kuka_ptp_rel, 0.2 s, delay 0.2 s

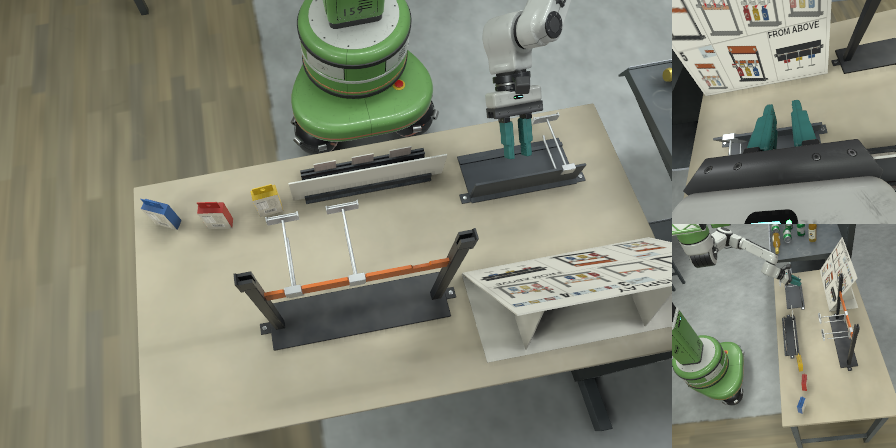R joints -90 72 116 117 -15 -38 119, 784 166 932, 80 -1 -60, -1 -100 0, 24. Torso joints 538. Base. Camera 1240 -252 1842, -38 3 -92, 19 98 -5

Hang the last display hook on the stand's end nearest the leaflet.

PTP_REL {A1 -2.59, A2 2.43, A3 2.76, A4 -3.82, A5 0.94, A6 7.59, A7 -0.94}
